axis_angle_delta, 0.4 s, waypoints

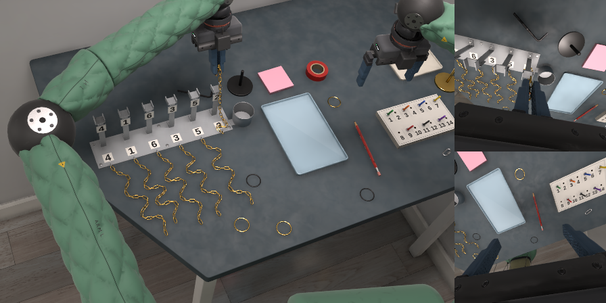R 680 -331 263, 0 0 -100, 0 -100 0, 110. L 842 19 162, -24 -5 -97, 19 -98 0, 6. Camera -57 299 1228, 51 -20 -84, -21 -97 10

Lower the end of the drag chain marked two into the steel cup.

right position: 0.0 0.0 0.0; rotation: -0.99 -0.08 -0.14 0.1
left position: -4.8 -5.5 -2.6; rotation: 0.21 -0.98 0.00 11.3; gripper: 0.0
